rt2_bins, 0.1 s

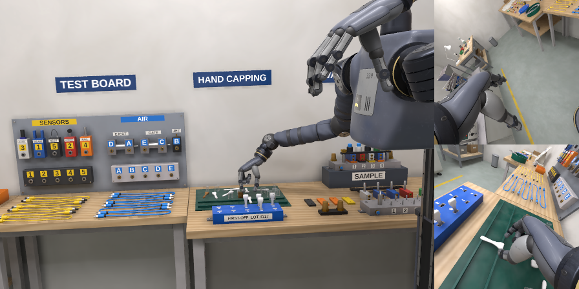R 367 -567 50, 0 31 -95, 100 2 0, 18, tips 15 24 125, 15 70 126, 6 43 74, -10 40 66, -21 39 59. L 291 365 485, 0 0 -100, -100 0 0, 96, tips 15 12 123, 21 -106 124, 4 -106 125, -13 -107 122, -28 -104 102. Base. Camera 519 995 505, -2 -99 -17, -100 2 -4

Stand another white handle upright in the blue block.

0 129 129 123 128 128 128 208 128 128 128 128 128 128 128 128 128 128 128 128 128 128 128 128 128 128 128 128 128 0 128 128 128 128 128 128 128 128 128 128 128 128 128 128 128 128 128 128
